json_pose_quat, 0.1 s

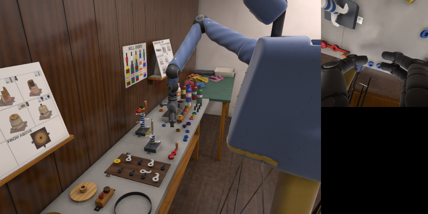R 593 -155 116, -1 1 -100, 44 -90 -1, 32, tips 0 -28 158, 15 27 160, -15 26 160. Base. Camera 10 971 736, 48 -80 -36, -86 -51 -1
{"arm": {"position": [0.593, -0.155, 0.116], "rotation": [0.007, -0.974, -0.227, 0.003], "gripper": 0.032, "thumb": [0.000, -0.028, 0.158], "index": [0.015, 0.027, 0.160], "middle": [-0.015, 0.026, 0.160]}, "base": [0.000, 0.000, 0.000]}

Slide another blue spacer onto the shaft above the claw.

{"arm": {"position": [0.577, -0.201, 0.107], "rotation": [-0.001, -0.997, -0.080, 0.002], "index": [0.015, 0.026, 0.160], "middle": [-0.015, 0.026, 0.159]}}
